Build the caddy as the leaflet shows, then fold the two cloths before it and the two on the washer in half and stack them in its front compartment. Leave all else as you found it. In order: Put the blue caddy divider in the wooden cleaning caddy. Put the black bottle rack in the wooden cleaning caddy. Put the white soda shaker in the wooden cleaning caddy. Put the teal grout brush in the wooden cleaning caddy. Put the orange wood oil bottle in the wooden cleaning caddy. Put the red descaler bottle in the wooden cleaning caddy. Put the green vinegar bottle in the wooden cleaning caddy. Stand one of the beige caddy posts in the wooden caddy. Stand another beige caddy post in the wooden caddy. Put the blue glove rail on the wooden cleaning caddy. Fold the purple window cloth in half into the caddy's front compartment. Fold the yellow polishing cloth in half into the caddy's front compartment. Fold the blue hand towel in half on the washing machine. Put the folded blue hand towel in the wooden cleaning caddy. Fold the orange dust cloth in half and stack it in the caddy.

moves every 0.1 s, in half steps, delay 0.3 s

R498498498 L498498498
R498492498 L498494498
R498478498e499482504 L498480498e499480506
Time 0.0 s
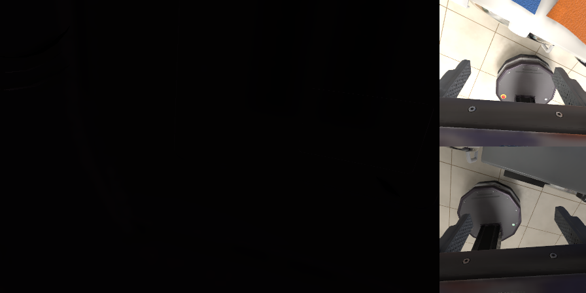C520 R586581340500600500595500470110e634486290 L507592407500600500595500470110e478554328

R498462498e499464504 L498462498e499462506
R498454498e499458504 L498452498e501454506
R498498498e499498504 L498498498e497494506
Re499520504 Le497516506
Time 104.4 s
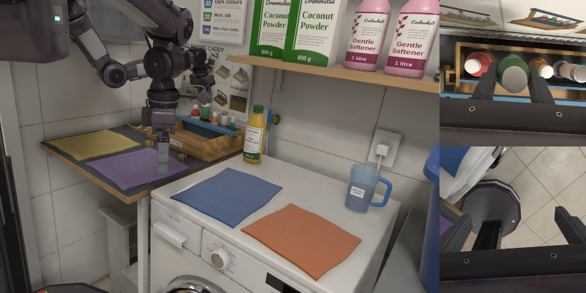C520 R474567415500600500520500402110e453473349 L491572605524593528577500437039e404538538

L498500498
hold
hold
hold
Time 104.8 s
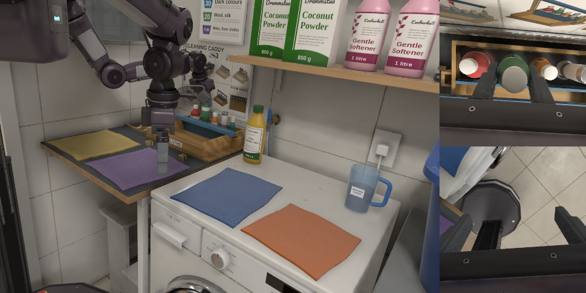C520 R474567415500600500520500402110e453473349 L491576604523593529577500437039e404538538

hold
L497496496
hold
hold
L498496498
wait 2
L498498498
L498502498
L498508498
L498508498
L498508498
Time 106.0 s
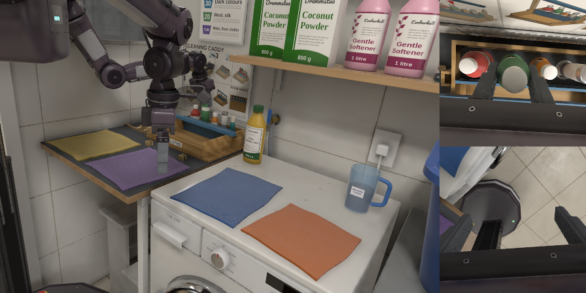C520 R474567415500600500520500402110e453473349 L491576604524593529577500437039e403539538

L498508498
L498508498
L498506498
L498506498
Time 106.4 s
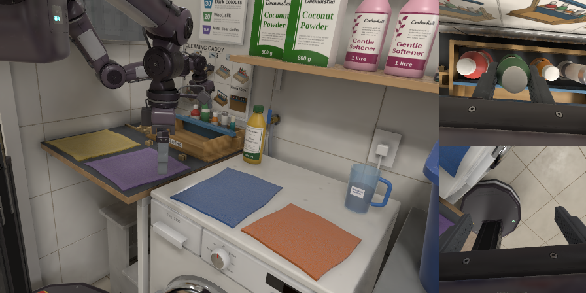C520 R474567415500600500520500402110e453473349 L491578604523593529577500437039e403539537

L498506498
L496508499
L496508499
L498508498
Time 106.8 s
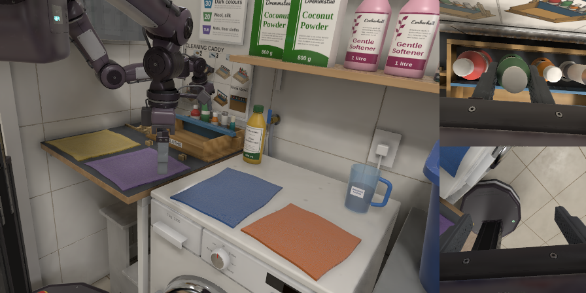C520 R474567415500600500520500402110e453473349 L491581604524593529577500437039e403539537

L498506498
L498506498
L498506498
L498506498
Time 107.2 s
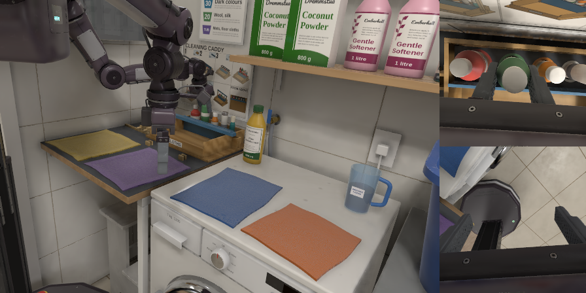C520 R474567415500600500520500402110e453473349 L491583604523593529577500437039e403539537

L498508498
L498508498
L498506498
L498506498
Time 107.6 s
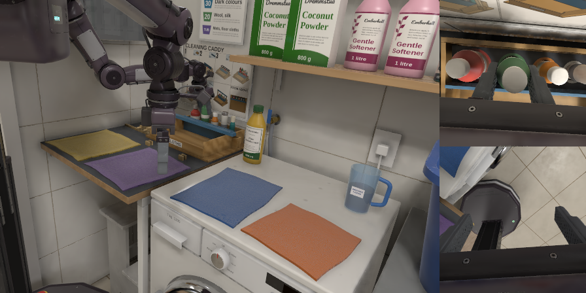C520 R474567415500600500520500402110e453473349 L491586604523593529577500437039e403539537

L498508498
L498508498
L498506498
L498506498
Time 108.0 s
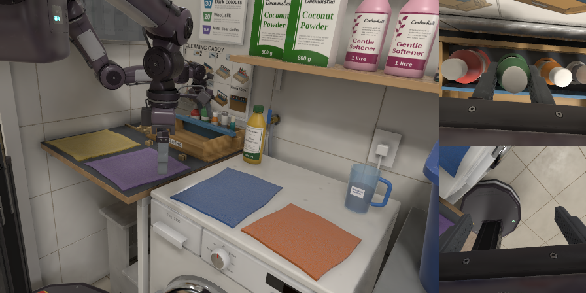C520 R474567415500600500520500402110e453473349 L491588604523593529577500437039e403539537

L498506498
L498504498
hold
hold
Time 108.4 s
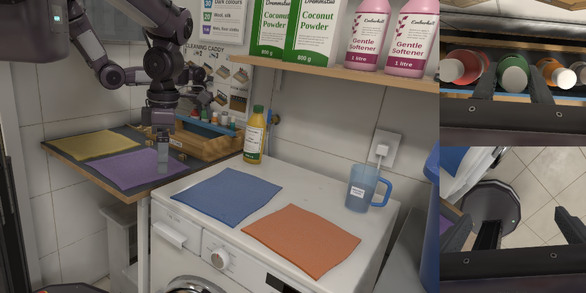C520 R474567415500600500520500402110e453473349 L491590604524593529577500437039e403539537

hold
L498498500
hold
hold
hold
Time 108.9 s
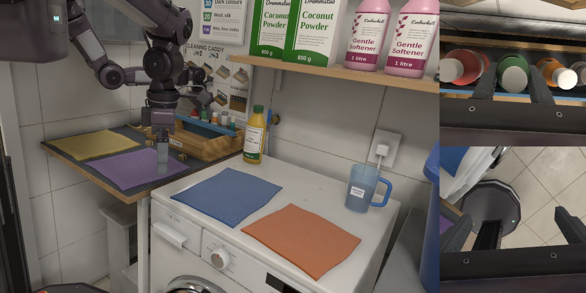C520 R474567415500600500520500402110e453473349 L491590604524593529577500437039e403539537

L498498498500500500509
hold
hold
hold
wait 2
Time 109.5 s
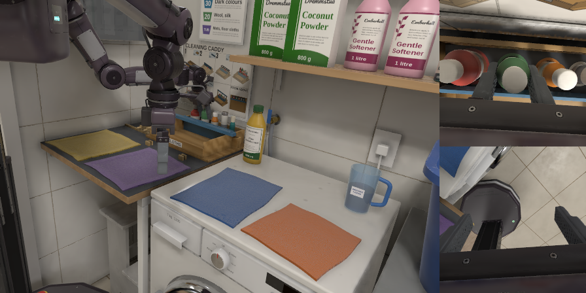C520 R474567415500600500520500402110e453473349 L491590604523593529577500437039e403539537

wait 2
L493490495
L491478491
L488462485
L484450482502500500497
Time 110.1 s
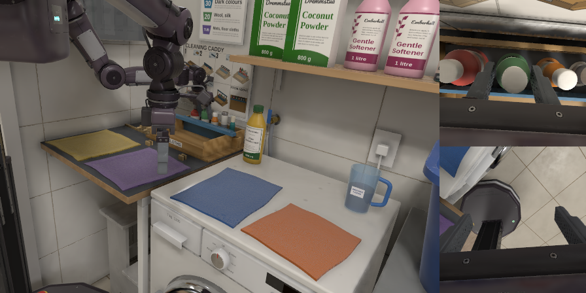C520 R474567415500600500520500402110e453473349 L491590604523593529577500437048e403539537

L475442481506498501500
L467440480513496504500
L455452484521494507500
L446472489525494507500
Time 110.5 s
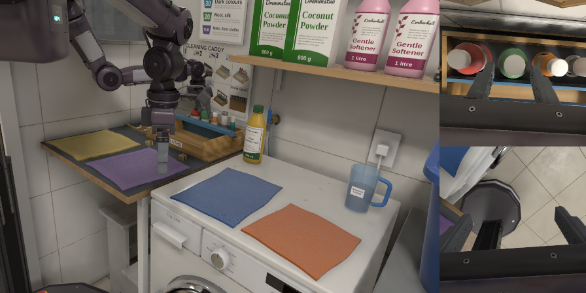C520 R474567415500600500520500402110e453473349 L489583601523593529577500437048e400541535

L435496496520496501491
L428518503514498496500
L427530510507498491500
L429536511503500490500
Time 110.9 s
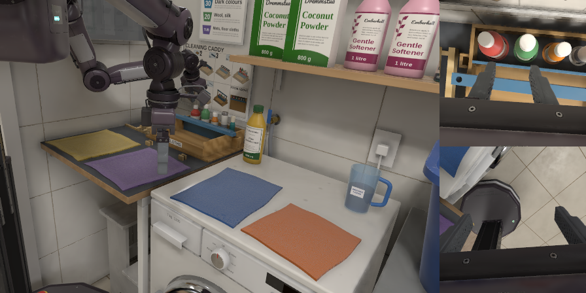C520 R474567415500600500520500402110e453473349 L480573598518588544580513441045e387542540

L429538511503500490500
L429536511503500490500
L429536511503500490500
L429536511503500490500
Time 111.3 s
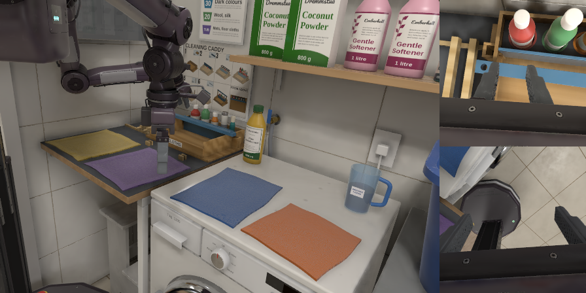C520 R474567415500600500520500402110e453473349 L462580600524584550581511442036e366546532

L429538511503498490500
L429536511503500490500
L429536509503502490500e469494452
L428538507505502489500e467492460
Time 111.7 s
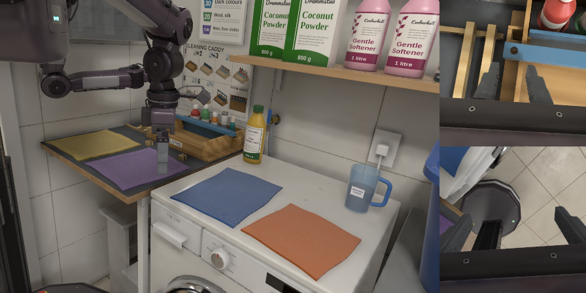C520 R474567415500600500520500402110e453473349 L448587603530581551582506443036e359548521

L428538505507506489500e463488466
L432538505509508491500
L447542509509508493500
L468546514507506493500
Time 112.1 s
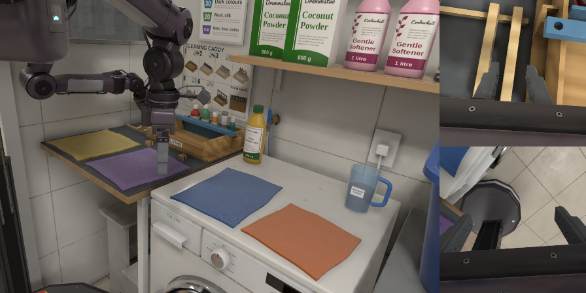C520 R474567415500600500520500402110e453473349 L431597605537576553581501442036e349546508

L493540521503504496500
L511532523
L514524518
L510514513
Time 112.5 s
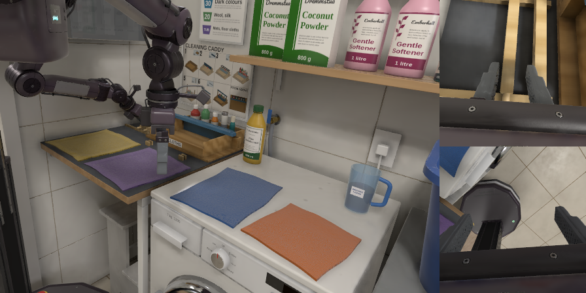C520 R474567415500600500520500402110e453473349 L421605607544571555578500438036e345544506

L503504506
L498500500
hold
hold
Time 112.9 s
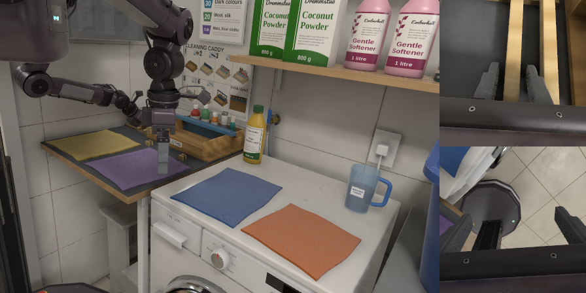C520 R474567415500600500520500402110e453473349 L424611611545571555578500437036e349546511

hold
hold
L500500500
L500502502
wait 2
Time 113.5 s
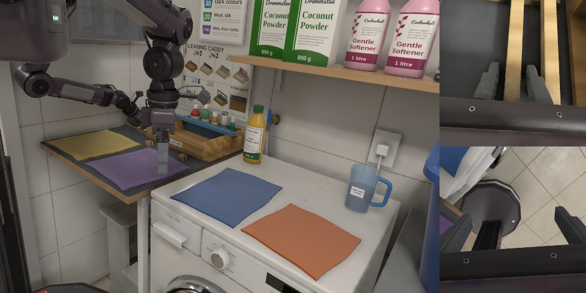C520 R474567415500600500520500402110e453473349 L424611611545571555578500437036e349546511

hold
L500502500500500500465
hold
hold
hold
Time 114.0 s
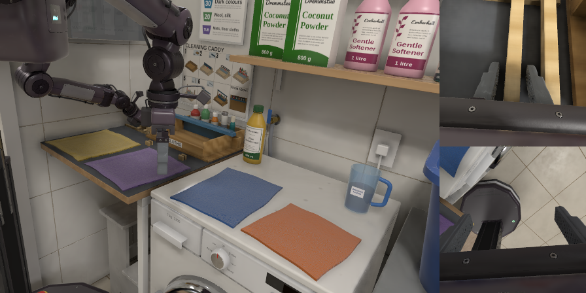C520 R474567415500600500520500402110e453473349 L424611611545571555578500437036e349546512

hold
hold
hold
hold
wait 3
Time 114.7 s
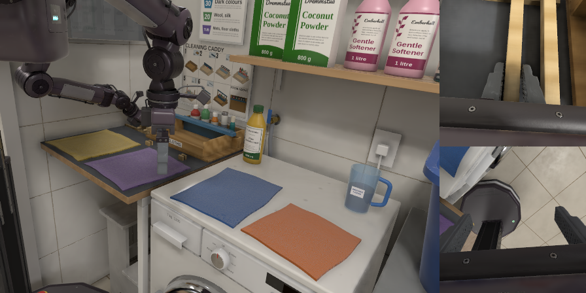C520 R474567415500600500520500402110e453473349 L424611611545571555578500437018e349546511

hold
L498490500
L498476500
L498460498
L499450496498496498500
L511448494494488497500
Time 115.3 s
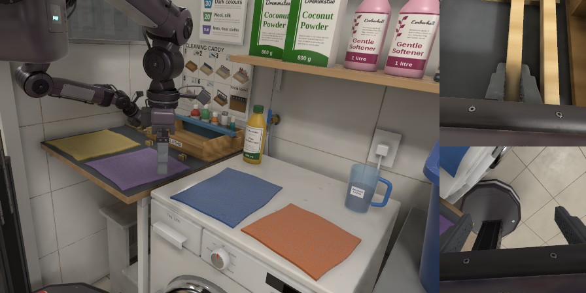C520 R474567415500600500520500402110e453473349 L424610611545571555578500437017e349546511

L526450495489480493500
L534452496485476494500
L534456498485474494500
L534458498485474494500
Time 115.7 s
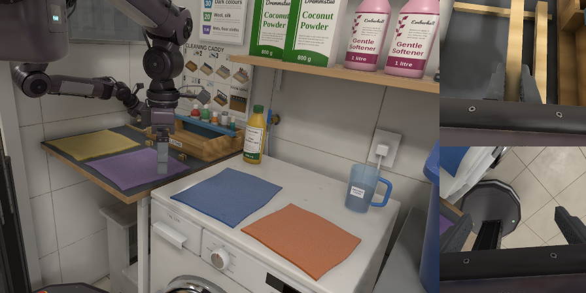C520 R474567415500600500520500402110e453473349 L425601611543572555580497440017e349546509

L533456494485476492500
L533456492487476490500
L535460489489474489500
L536462485490476487500
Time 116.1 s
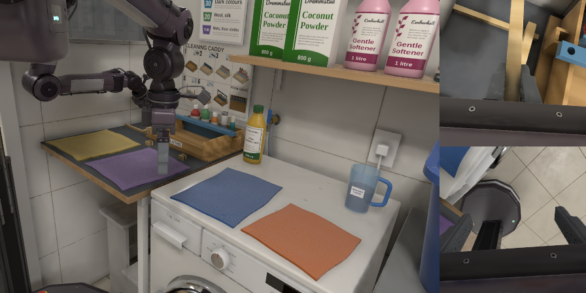C520 R474567415500600500520500402110e453473349 L434590610535577554591486460017e360549509

L536464481492478485500
L533466477493478481500
L533466475495478480500
L535468473495478480500
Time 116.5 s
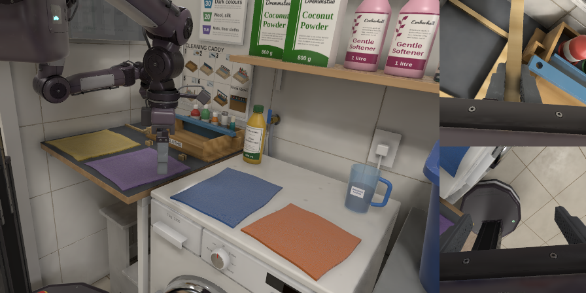C520 R474567415500600500520500402110e453473349 L441582608532578553595476478017e364549511

L533468475497478480500
L533468475497478478500
L533468475495478478500
L535468475495478480500
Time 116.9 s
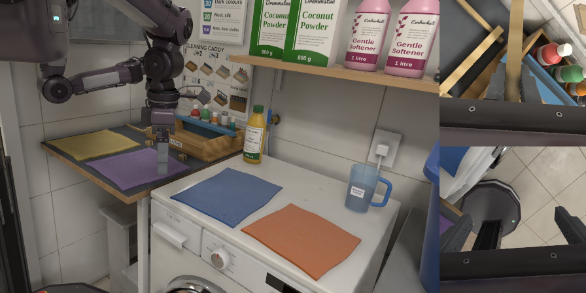C520 R474567415500600500520500402110e453473349 L449575602534576555592462496017e366550512

L535468473495478480500
L533470474493480481500e517496540
L533472472489480481500
L530476468482484484500
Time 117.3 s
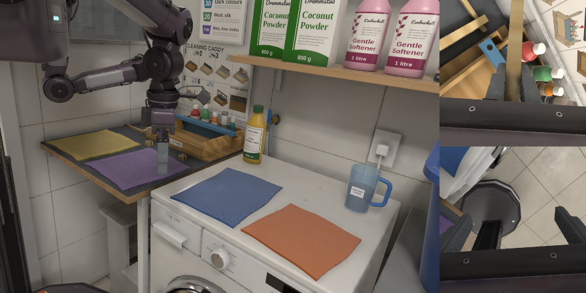C520 R474567415500600500520500402110e453473349 L458568596536572559584448513017e367549516

L528480464476488487500
L524486465475492491500
L522488465473496493500
L520488465471496492500
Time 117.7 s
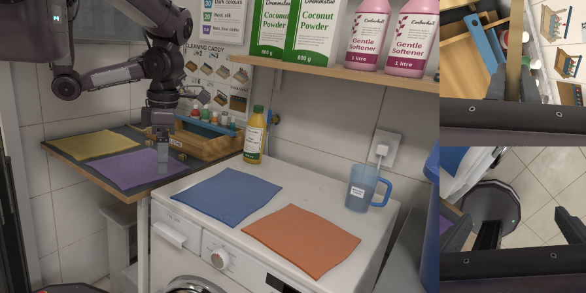C520 R474567415500600500520500402110e453473349 L465562590537573558573439530017e372549524

L520490465471496492500
L520490465471496494500
L521488463471496494500
L521486463471496492500
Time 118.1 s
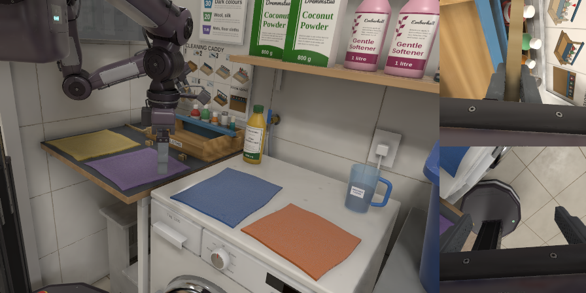C520 R474567415500600500520500402110e453473349 L471559581540582541567443548017e382548525

L522486465471494492500
L522486465471494492500
L522486465471496492500
L522486465471496494500
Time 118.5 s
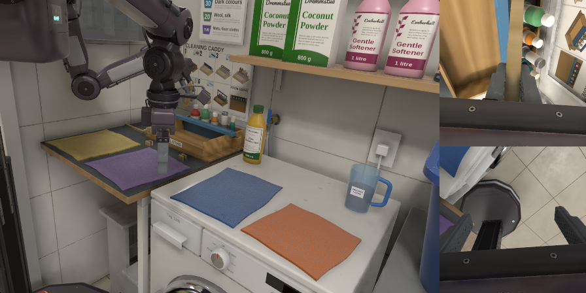C520 R474567415500600500520500402110e453473349 L477557573544587523562452562017e389547524

L526486466471496494500
L539488473471498492500
L552490479473500493500
L563492488475504495500
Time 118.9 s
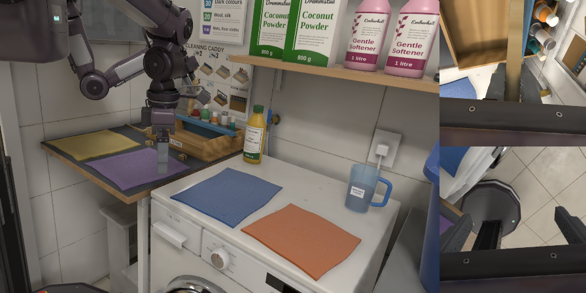C520 R474567415500600500520500402110e453473349 L481554566547588507558463573017e395546522

L572492497477506493500
L573494501479506493500
L571494503479504495500
L571494503479504497500
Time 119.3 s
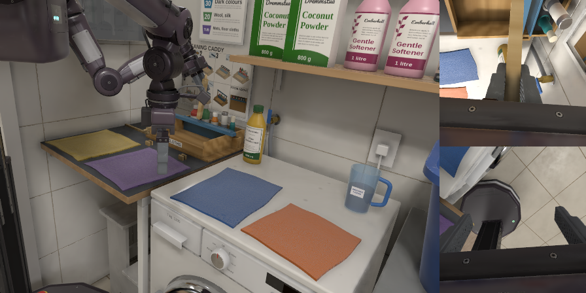C520 R474567415500600500520500402110e453473349 L493552561551585488556477579017e410541517

L571492503481506494500
L571492503481506494500
L569496503481504494500
L557512503485504496500
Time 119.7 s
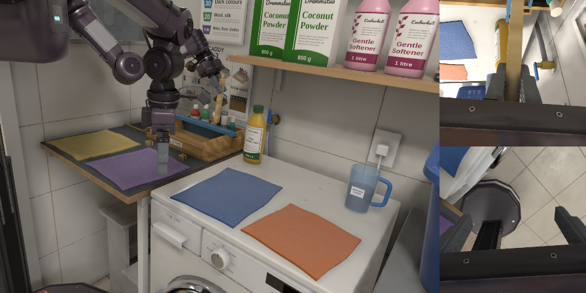C520 R474567415500600500520500402110e453473349 L510551561553580471559489580017e428528515

L538528501490504497500
L518536502494500497500
L503536504
L494530503
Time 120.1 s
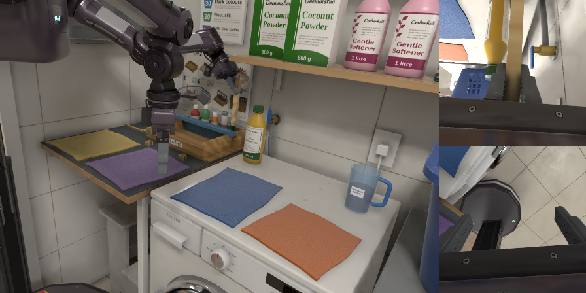C520 R474567415500600500520500402110e453473349 L526552561554573457563498578017e440511519

L494520503
L494510501
hold
hold
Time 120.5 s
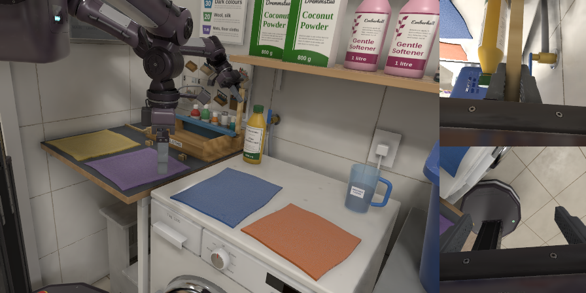C520 R474567415500600500520500402110e453473349 L529560561555570455563500577017e441508522

hold
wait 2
L492498501
hold
hold
